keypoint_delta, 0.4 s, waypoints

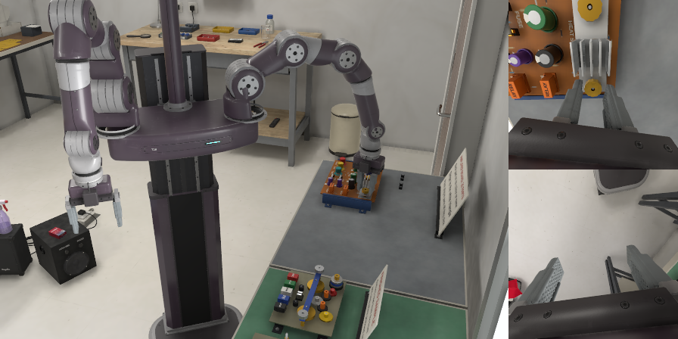R -401 693 1012, 0 100 0, 97 0 26, 94. L 373 862 1461, -1 100 1, 85 1 -53, 32. Base. Camera 938, -1 47 88, 100 1 0

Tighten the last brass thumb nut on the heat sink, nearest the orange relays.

R500500500500500500500500500 L500500500504501548496501452 B500500500
